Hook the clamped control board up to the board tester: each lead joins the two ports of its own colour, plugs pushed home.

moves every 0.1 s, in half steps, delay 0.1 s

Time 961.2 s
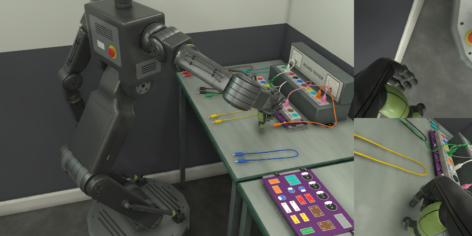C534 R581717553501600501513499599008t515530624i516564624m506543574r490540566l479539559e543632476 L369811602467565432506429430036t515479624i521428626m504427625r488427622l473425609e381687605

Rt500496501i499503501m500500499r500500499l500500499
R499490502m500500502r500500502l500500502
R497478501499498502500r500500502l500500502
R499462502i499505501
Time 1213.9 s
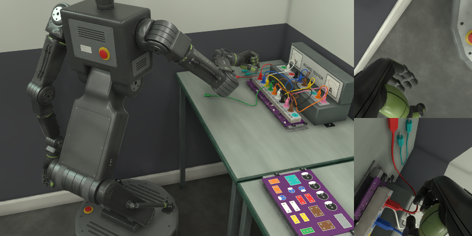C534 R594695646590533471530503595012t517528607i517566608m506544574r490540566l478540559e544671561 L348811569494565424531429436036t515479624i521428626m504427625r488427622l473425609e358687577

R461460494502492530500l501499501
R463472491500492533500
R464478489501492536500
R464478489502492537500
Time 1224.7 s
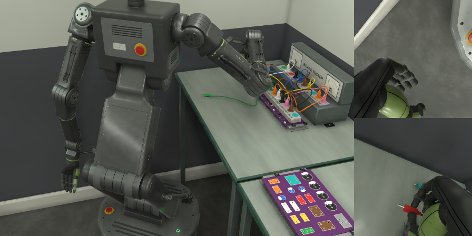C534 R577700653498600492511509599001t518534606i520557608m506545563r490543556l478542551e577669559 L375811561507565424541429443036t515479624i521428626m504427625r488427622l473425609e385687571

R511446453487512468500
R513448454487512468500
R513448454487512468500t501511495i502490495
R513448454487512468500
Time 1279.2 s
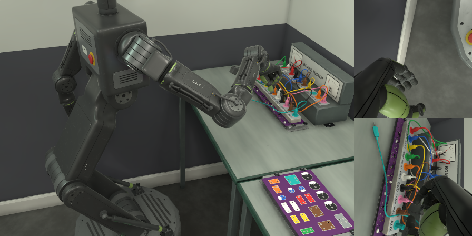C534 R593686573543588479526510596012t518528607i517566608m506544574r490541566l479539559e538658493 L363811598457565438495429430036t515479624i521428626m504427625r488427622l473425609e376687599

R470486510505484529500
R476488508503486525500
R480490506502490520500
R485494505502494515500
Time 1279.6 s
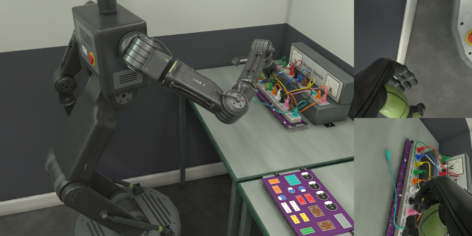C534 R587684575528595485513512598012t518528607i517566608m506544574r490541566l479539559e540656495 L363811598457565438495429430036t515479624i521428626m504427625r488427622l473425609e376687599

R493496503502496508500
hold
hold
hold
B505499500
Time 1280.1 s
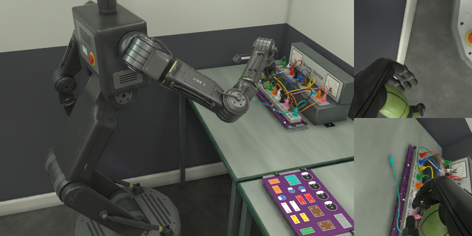C534 R586683575524596486511512599012t518528607i517566608m506544574r490541566l479539559e540656495 L363811598457565438495429430036t515479624i521428626m504427625r488427622l473425609e376687599

B517495498
B530492497
B535491497
B530492497
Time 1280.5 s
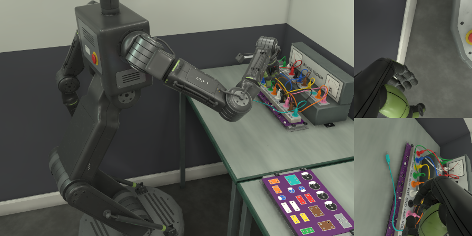C534 R594683577525596486512511599012t518528607i517566608m506544574r490541566l479539559e550656498 L371811600457565438494429430036t515479624i521428626m504427625r488427622l473425609e387687603

B516496498
hold
hold
hold
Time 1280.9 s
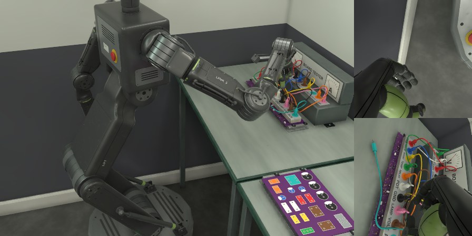C534 R602684578524596486512512599012t518528607i517566608m506544574r490541566l479539559e554656498 L379811603456565438494429430036t515479624i521428626m504427625r488427622l473425609e392687604

hold
hold
hold
hold
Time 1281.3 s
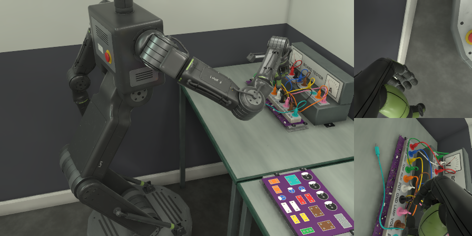C534 R600683578524596486512511599012t518528607i517566608m506544574r490541566l479539559e554656498 L377811602456565438494429430036t515479624i521428626m504427625r488427622l473425609e391687604

hold
hold
R496502507502504501500
R494510513504508505500
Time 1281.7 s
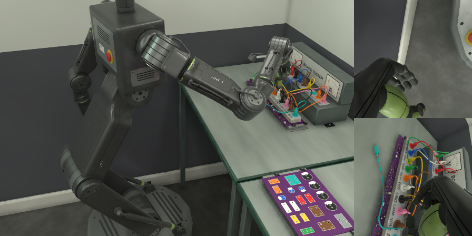C534 R600683578524596486513511599012t518528607i517566608m506544574r490541566l479539559e554656498 L378811602456565438494429430036t515479624i521428626m504427625r488427622l473425609e391687604

R490518520506512506500
R485522524506518509500
R480526532510522511500
R478530538511524512500
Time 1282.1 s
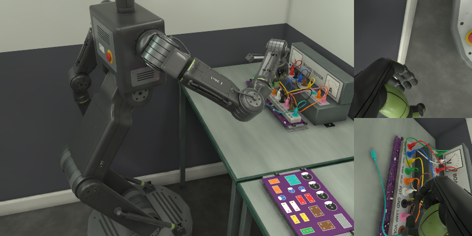C534 R598688583517598488523508597012t518528607i517566608m506544574r490541566l479539559e552660501 L378811602456565438494429430036t515479624i521428626m504427625r488427622l473425609e391687604

R476534542513526513500
R476534542513528513500
R474536541514528516500
R474534541514528516500
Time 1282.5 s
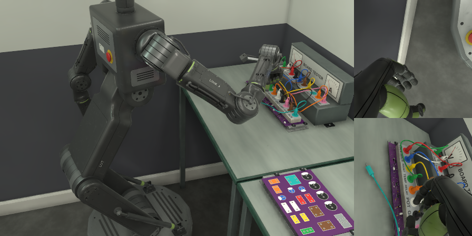C534 R592695592505600495541502591012t518528607i517566608m506544574r490541566l479539559e549667506 L378811602456565438494429430036t515479624i521428626m504427625r488427622l473425609e391687604

R473532542513530513500
R473530542513528513500
R473528542512528515500
R475526539512528515500
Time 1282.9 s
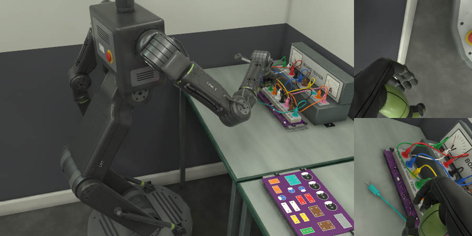C534 R586702601494600505560500580012t518528607i517566608m506544574r490541566l479539559e544673512 L378811602456565438494429430036t515479624i521428626m504427625r488427622l473425609e391687604

R479526534511524512500
R482524529511520509500
R486526522507516507500
R490530515504512505500
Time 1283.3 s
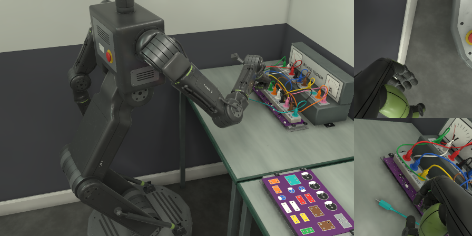C534 R581708609487598515573500569012t518528607i517566608m506544574r490541566l479539559e539678517 L378811602456565438494429430036t515479624i521428626m504427625r488427622l473425609e391687604

R496520507502506504500
R499506502
hold
hold
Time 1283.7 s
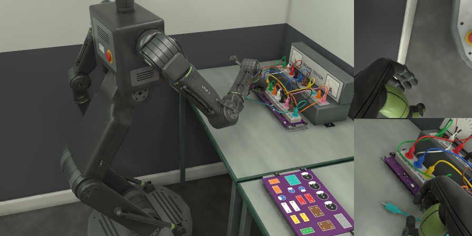C534 R580711610485597517575500566012t518528607i517566608m506544574r490541566l479539559e537679518 L378811602456565438494429430036t515479624i521428626m504427625r488427622l473425609e391687604

R492500512
R485502524501502498500
R480508528
R482516524
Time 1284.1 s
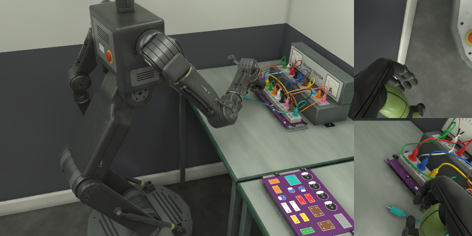C534 R577712614486597517576500565012t518528607i517566608m506544574r490541566l479539559e536680521 L378811603456565438494429430036t515479624i521428626m504427625r488427622l473425609e391687604

R489524514
R496530507
R499530502
R498524499
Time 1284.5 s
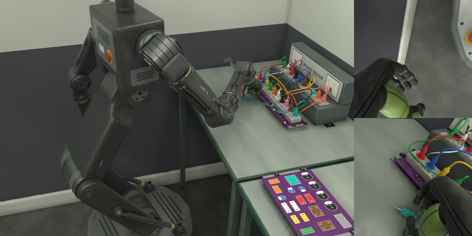C534 R576718617486597517576500565012t518528607i517566608m506544574r490541566l479539559e534682522 L378811603456565438494429430036t515479624i521428626m504427625r488427622l473425609e391687604

R499518497
R501512498
R502506501
hold
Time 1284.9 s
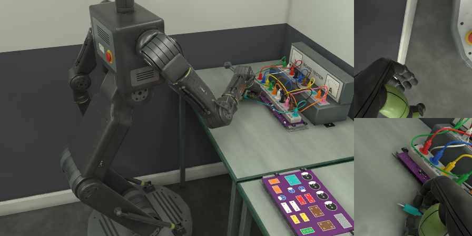C534 R576721617486597517576500565012t517528606i517566608m506544574r490541566l479539559e533682522 L378811602456565438494429430036t515479624i521428626m504427625r488427622l473425609e391687604

hold
R501502498t500505500i501495500
hold
Ri501495500
Ri500495500
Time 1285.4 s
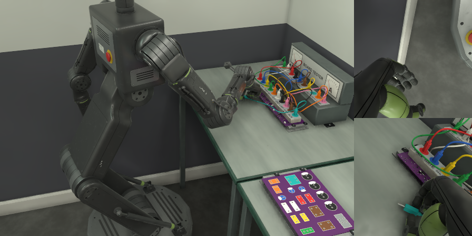C534 R576721617486597517576500565006t518532606i518561608m506544574r490541566l479539559e533682522 L378811602456565438494429430036t515479624i521428626m504427625r488427622l473425609e391687604

Rt500502500i500495500
Rt500502500i500495500
Rt500501499i501497498
R501504498t501509495i502491494m500500497r500500497l500501498
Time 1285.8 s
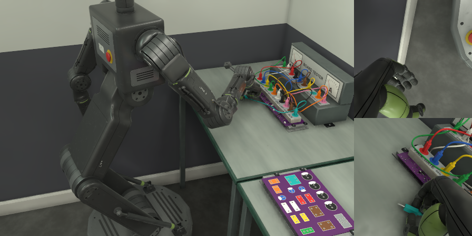C534 R576721617486597517576499565003t518532606i518558608m506544574r490541566l479539559e533682522 L378811602456565438494429430036t515479624i521428626m504427625r488427622l473425609e391687604

R501506498t502516491i503486490l501500497
Rt502517491i503485490m500500497r500500497l501501497
R501506498t502517492i503483491m500500497r500500497l501501498
Rm500500497r500500497l501500498
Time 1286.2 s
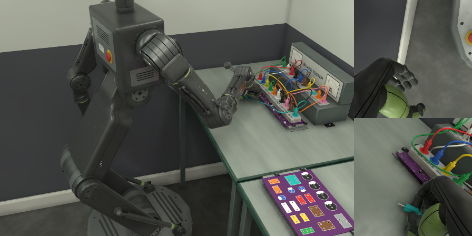C534 R576721617486597518576499565001t518535605i519557606m506544570r490541562l479540556e533682522 L378811602456565438494429430036t515479624i521428626m504427625r488427622l473425609e391687604

R501508498t502517491m500500497r500500497l500500498
Rt502516492i503485491m500500497r500500497l500500498
Rt501513493i502488493m500500497l500500498
Rt501510495i502490495m500500497r499501498l500501498
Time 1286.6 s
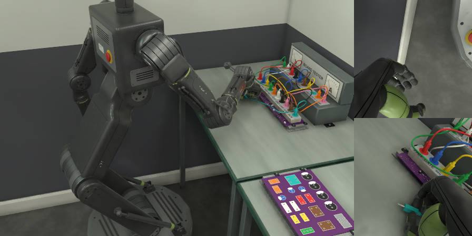C534 R576721617486597518576499565001t518534605i519556607m506544566r490541559l479540553e533682522 L378811602456565438494429430036t515479624i521428626m504427625r488427622l473425609e391687604

Rt500507497i501493497m500501499l500501499
R500508500t500504498i499496498m500500501r500501501l500501501
Rt500502499i499497499m500500503r500500502l500500502
Rm500499504r500500503l500499503
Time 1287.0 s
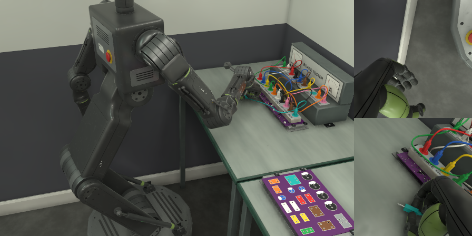C534 R576721617486597518576499565001t518534606i519557607m506544566r490541559l478541554e533682522 L378811602456565438494429430036t515479624i521428626m504427625r488427622l473425609e391687604

hold
Rm500500502r500500502l501499502
hold
Rt500502499m500500501
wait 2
R501510498t500501500i500498500
Rt501500500i500499500
Rt500498500i500502500
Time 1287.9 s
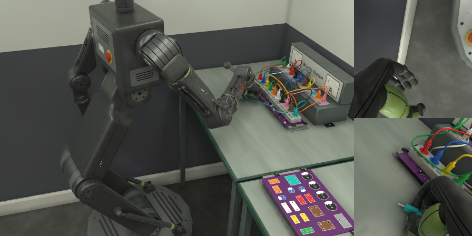C534 R576721617486597518576499565001t518534606i518558607m506543570r490541562l479539556e533682522 L378811602456565438494429430036t515479624i521428626m504427625r488427622l473425609e391687604

Rt500496501i500503500
hold
Rt500497501
Ri499502501
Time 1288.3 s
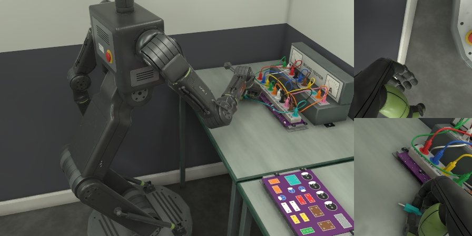C534 R576721617486597518576499565004t518532605i519559607m506543570r490541562l479539556e533682522 L378811602456565438494429430036t515479624i521428626m504427625r488427622l473425609e391687604

hold
Rt499502503i500497502m500500504r500499504l500500503
Rt499502502
Rt499500502i500496501
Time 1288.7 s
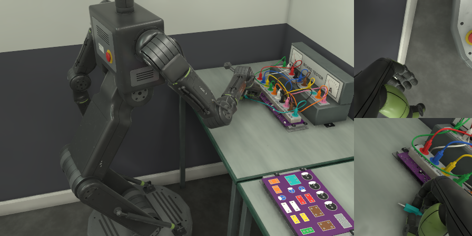C534 R576721617486597518576499565003t518533606i518559608m507543573r490540565l479539559e533682522 L378811602456565438494429430036t515479624i521428626m504427625r488427622l473425609e391687604

Rt500502499i501497498
Rt501510495i502491494m500500498r500500498l500500498
Rt501516491i503486490m500500497r500500497
Rt502517491i503485490m500500497r500500497l501500497
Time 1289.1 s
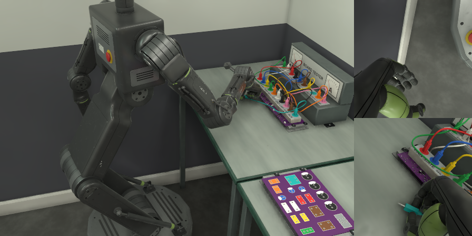C534 R576721617486597518576499565001t518535604i519557606m507543572r490540564l478539558e533682522 L378811602456565438494429430036t515479624i521428626m504427625r488427622l473425609e391687604

Rt502517492i503484491m500500497r500500497
R501508498m500500497r500500497l501501498
Rm500500497r500500497l500500498
Rm500500497r500500497l500500498
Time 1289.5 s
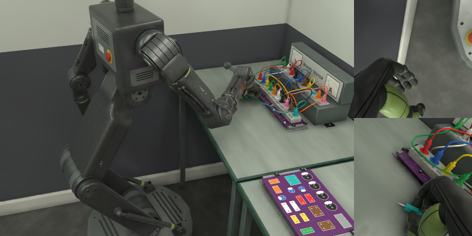C534 R576721617486597518576499565000t518535605i519557606m507543569r490540561l479540555e533682522 L378811602456565438494429430036t515479624i521428626m504427625r488427622l473425609e391687604

hold
Rm500500497r500501497l500501498
hold
hold
R501496498t501514493i503486493m500501498r499501499l500501499
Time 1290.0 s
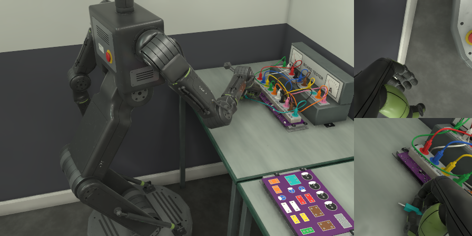C534 R576721617486597518576499565000t518535605i519557606m507543565r490541557l479541552e533682522 L378811602456565438494429430036t515479624i521428626m504427625r488427622l473425609e391687604

R502482497497502501500t501513494i502488494l500501499
R508460488496500495500t501511494i502489494m500501499r500501499l500501499
R515442481492498490500t500507496i500492495m500501499r500501499
R521432466485496483500t501505497i498494496l500500499
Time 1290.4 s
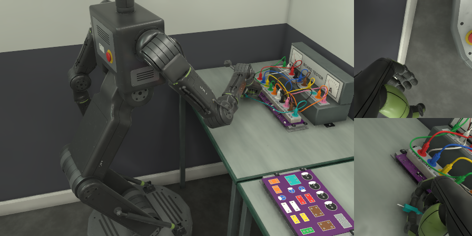C534 R576717616487598516576499565000t518535606i522557608m507544563r490542557l478542551e534682522 L378811603456565438494429430036t515479624i521428626m504427625r488427622l473425609e391687604

R526428455478496479500t501503499i501496498r500501499
R530430453476496475500t501504498i501495497
R532432449474496474500t500506497i501494496
R532436449472494473500t500504498i501495497
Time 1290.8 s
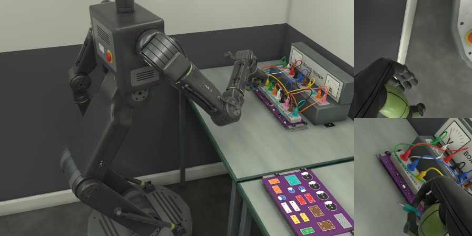C534 R583701605505600499574497567001t519535606i519557608m507545562r490543555l478542551e542675518 L378811602456565438494429430036t515479624i521428626m504427625r488427622l473425609e391687604

R532438449472494473500t500505498i501494497
R532438449473494471500t500506497i501493496
R532438449475496472500i501494497
R534442453474496474500t500504498i501495497
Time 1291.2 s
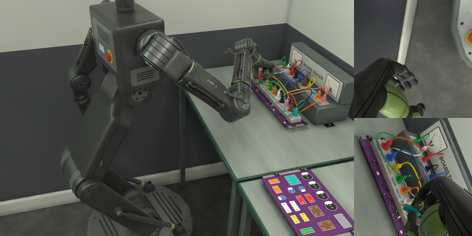C534 R591688593526594481570495571001t518535605i519557608m507545562r490543555l478542551e548668514 L378811602456565438494429430036t515479624i521428626m504427625r488427622l473425609e391687604

R540452459472496473500t500502499i500497498
R557470474472494473500i500497498
R575486491472494473500
R583498500474494474500t500505499i501494498e518472516
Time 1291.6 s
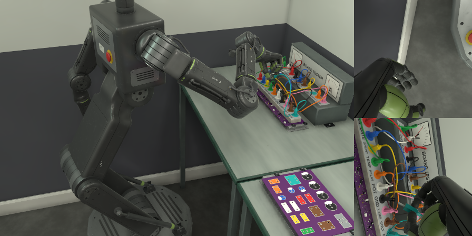C534 R600679586543584466567496574001t518535605i518557608m507545562r490543555l478542550e552663512 L378811602456565438494429430036t515479624i521428626m504427625r488427622l473425609e391687604

R585500504475494472500t500506498i501493497e514474519
R586502503475494472500t501507497e511480524
R586502503473494471500t501508496i502492495e509482527
R585506504475494472500t501509496i502491495
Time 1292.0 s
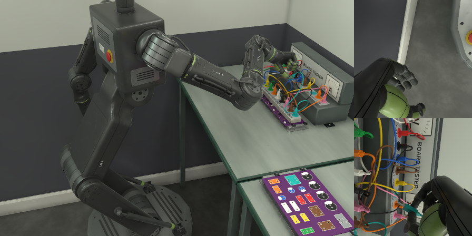C534 R622678585561562451563498578001t518535606i518557608m507545562r490543555l478542550e556656518 L378811603456565438494429430036t515479624i521428626m504427625r488427622l473425609e391687604

R582508505477494473500t501510495i502490494
R571522507481494478500
R557534510486496484500i502489494
R543536511492496490500
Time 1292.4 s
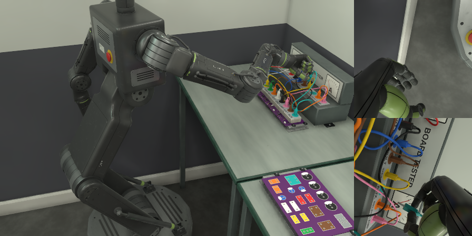C534 R639681586572541445561500580001t519535606i518557608m507545562r490543555l478542550e555654527 L378811603456565438494429430036t515479624i521428626m504427625r488427622l473425609e391687604

R528528508
R511516505499498497500
R502506501t500509496i500491495
Rt499506497i499494496
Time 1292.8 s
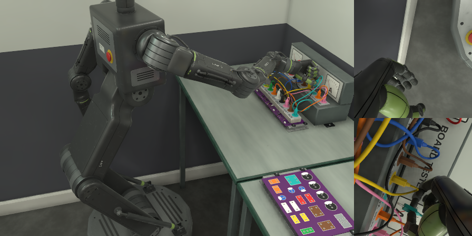C534 R645685588575537444560500580001t519535606i521556609m507545562r490543555l478542550e554655531 L378811603456565438494429430036t515479624i521428626m504427625r488427622l473425609e391687604

Rt499507497i499492496
Rt500505498i500494497
hold
hold
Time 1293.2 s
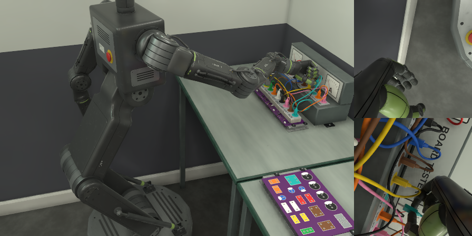C534 R645686588575537445559500580001t518535606i519557609m507545562r490543555l478542550e554655531 L378811603456565438494429430036t515479624i521428626m504427625r488427622l473425609e391687604

hold
R499508502496500495500t500506497i501493496m500500501r500500501l501500501
R500518504492500490500t500508496i501491495
R498522506491500487500
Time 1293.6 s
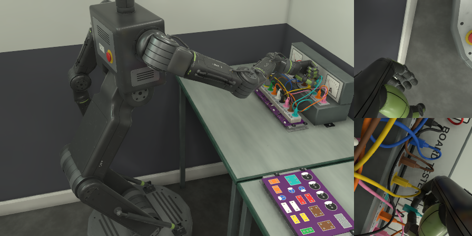C534 R645687588575534444559500580001t518535606i519557609m507545563r490543556l478542551e554656533 L378811602456565438494429430036t515479624i521428626m504427625r488427622l473425609e391687604

R498516506493500489500t501510495i502489494
R498510503t501512494i502488492
Rt501514493i503486491r499501499
Rt501515492i500485490
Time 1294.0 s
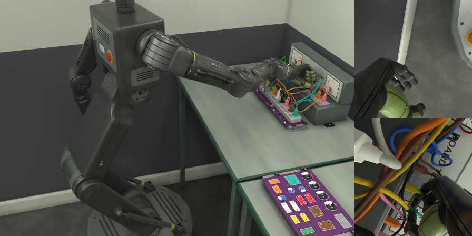C534 R645690589577527443560500580001t518535607i524556609m507545563r490543556l478542551e552657536 L378811603456565438494429430036t515479624i521428626m504427625r488427622l473425609e391687604

Rt502514492i497488492m500500499l500500499
Rt503515491i501485490
R499500497498500499500t503517490i503483488
R499500497497500493500t503520488i505481486
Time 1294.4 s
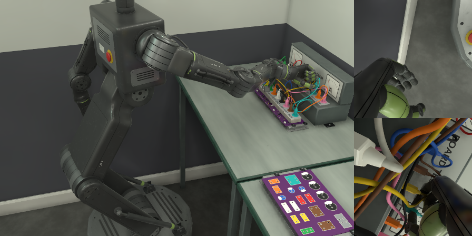C534 R645689589577527443560500580001t517535606i518556609m507545563r489543556l478542551e552657535 L378811603456565438494429430036t515479624i521428626m504427625r488427622l473425609e391687604

R497504498495500490500
R497506498
R498506499499498497500
R497508501
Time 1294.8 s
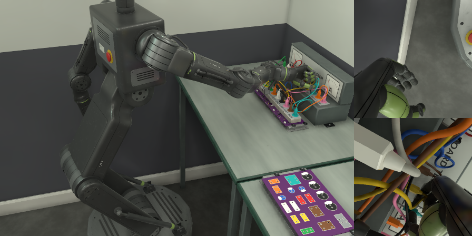C534 R645690588578522442560498580001t517535606i518557609m507545563r489543556l478542551e551658536 L378811603456565438494429430036t515479624i521428626m504427625r488427622l473425609e391687604

R498508499
R497508501
R497508501
R496510502
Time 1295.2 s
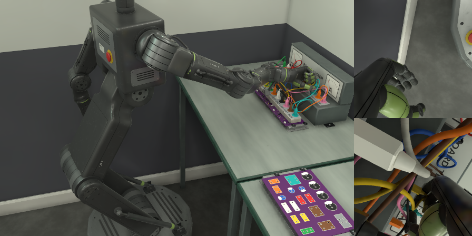C534 R645691588579522442560498580001t517535606i518557609m507545563r489543556l478542550e551658536 L378811603456565438494429430036t515479624i521428626m504427625r488427622l473425609e391687604

hold
R500498500500500500500
R500498500
hold
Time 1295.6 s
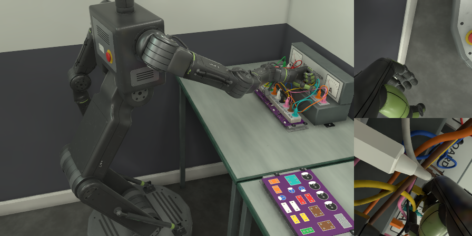C534 R645690588578522442560497580001t517535606i518557609m507545563r489543556l478542550e551658536 L378811603456565438494429430036t515479624i521428626m504427625r488427622l473425609e391687604

R497502501
hold
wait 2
R493494503497498501500
R491486504
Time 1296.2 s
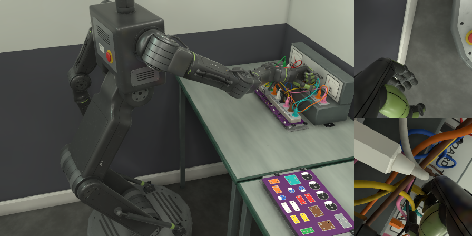C534 R645690588579522442560497580001t517535606i518557609m507545563r489543556l478542550e551658536 L378811603456565438494429430036t515479624i521428626m504427625r488427622l473425609e391687604

hold
R497494501
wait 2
Rt502518490i504482488
Rt502514492i503486490
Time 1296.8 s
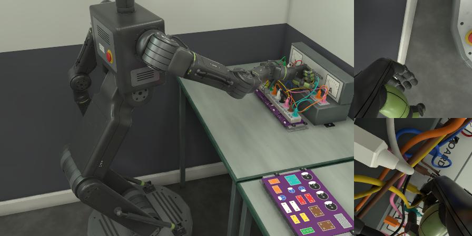C534 R644689589579522442559498580001t517535606i518557609m507545563r489543556l478542550e552658535 L378811603456565438494429430036t515479624i521428626m504427625r488427622l473425609e391687604

R500502500497500501500t501510495i502490494m500500499r500500499
R500504500493500503500
R499504502i502489493
R497506501t502513493i503487491m499500500
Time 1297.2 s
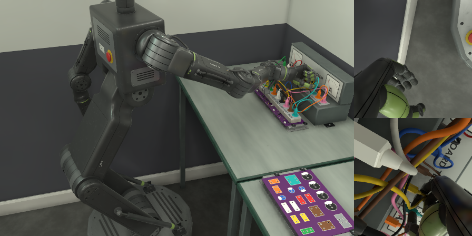C534 R644689589578521442560501580001t517535607i518557609m507546562r490543555l478542550e551657536 L378811603456565438494429430036t515479624i521428626m504427625r488427622l473425609e391687604

R497508501t502515492i503485490r500500501
R497508501t502517491i503484489
R497508501t502518489i504482487
R496510500t503520487i504480485
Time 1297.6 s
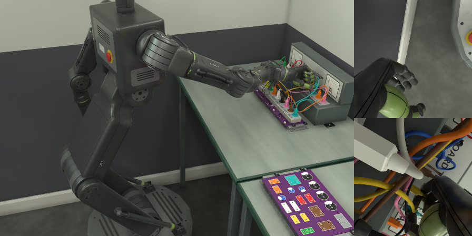C534 R645690589578521441560501580001t517536607i519557609m506546563r490543556l478542550e551657537 L378811603456565438494429430036t515479624i521428626m504427625r488427622l473425609e391687604

R496510500m500499500
R496510500i504480486
hold
R497510501
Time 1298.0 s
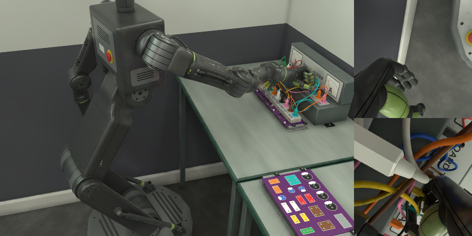C534 R644691589578522441560501580000t517536607i519557609m507545563r490543556l478542550e551658538 L378811603456565438494429430036t515479624i521428626m504427625r488427622l473425609e391687604

hold
hold
R500500500
R498500499
